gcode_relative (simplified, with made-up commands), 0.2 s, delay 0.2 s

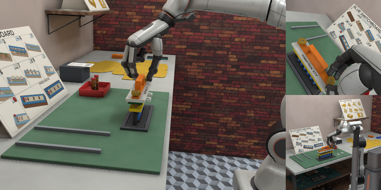R 543 -64 129, -1 0 -100, 92 40 -1, 22, tips 21 45 176, 34 88 178, 9 88 177, -14 57 93, -30 56 84. Base. Camera 439 895 368, 10 -95 -30, -99 -12 4

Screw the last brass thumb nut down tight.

G91 G1 X0.3 Y0.3 Z0.5 A0.2 B0.1 C-13.3 S3.7
M100 (thumb) 1.1 3.4 -0.9
M100 (index) -0.4 -1.7 0.0
M100 (middle) 0.0 -1.6 -0.7
M100 (ring) -0.9 0.8 -2.9
M100 (little) -0.4 1.1 -2.4
